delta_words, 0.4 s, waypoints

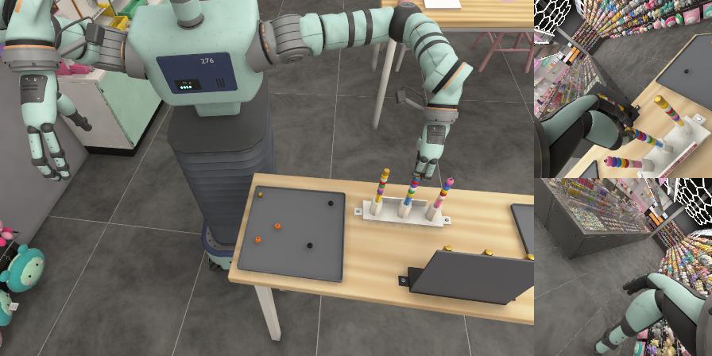R -323 341 349, 0 100 0, -3 0 -100, 81, tips 13 -10 103, 18 89 104, 3 90 105. L 286 602 475, 0 100 0, 20 0 98, 4, tips 14 -32 104, 21 -48 105, 4 -49 104. Base. Camera 1592, -7 78 62, 100 9 0

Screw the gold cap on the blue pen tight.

R right 0 L right 1 down 1 near 2 cw 32 close 4t500482492i497510496m500509496 B500500500
